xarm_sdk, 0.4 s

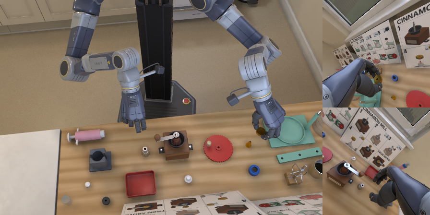R 493 9 990, 0 -1 -100, 97 24 -1, 32, tips 15 23 124, 23 70 125, 6 70 125, -10 40 66, -21 39 60. L 523 412 1043, 0 0 -100, -71 -71 0, 21, tips 15 -30 124, 24 -65 125, 6 -65 125, -11 -43 56, -22 -42 51. Base. Camera 995 148 1929, -51 -6 -85, -9 100 -2
right.set_servo_cartesian([493.3, 9.2, 989.6, -179.7, 0.3, 103.9])
right.set_gripper_position(283)
right.move_thumb(14.9, 23.1, 124.3)
right.move_index(23.4, 69.9, 125.0)
right.move_middle(6.4, 70.3, 125.3)
right.move_ring(-9.8, 40.5, 66.3)
right.move_little(-20.7, 39.0, 59.6)
left.set_servo_cartesian([523.1, 411.6, 1042.9, -180.0, -0.1, -44.9])
left.set_gripper_position(182)
left.move_thumb(15.0, -29.5, 123.8)
left.move_index(23.6, -65.2, 125.3)
left.move_middle(6.3, -64.9, 124.7)
left.move_ring(-10.5, -42.8, 55.6)
left.move_little(-22.0, -41.7, 50.5)
base.move(0.0, 0.0, 0.0)

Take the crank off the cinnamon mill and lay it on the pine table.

right.set_servo_cartesian([499.8, 103.3, 983.6, -180.0, 0.0, 109.1])
right.set_gripper_position(286)
right.move_thumb(15.1, 22.9, 124.5)
right.move_index(23.4, 70.0, 124.9)
right.move_middle(6.4, 70.5, 125.4)
right.move_ring(-9.9, 40.6, 65.9)
right.move_little(-21.1, 38.9, 59.8)
left.set_servo_cartesian([523.0, 411.5, 1043.0, -180.0, -0.1, -44.9])
left.set_gripper_position(48)
left.move_thumb(15.9, -40.0, 120.9)
left.move_index(22.3, -58.5, 123.5)
left.move_middle(6.2, -60.1, 123.0)
left.move_ring(-10.7, -43.1, 55.2)
left.move_little(-21.3, -40.8, 51.3)
